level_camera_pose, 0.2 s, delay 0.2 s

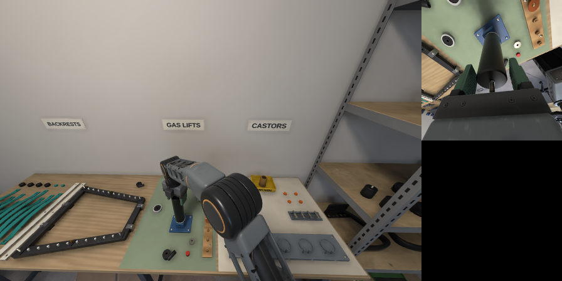R -158 555 440, -1 100 0, 92 1 -40, 63. Base. Camera 766, 0 49 87, 100 0 0
R460639360499600500592501460063 B500500500

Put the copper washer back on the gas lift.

R461637360499600500592501460068
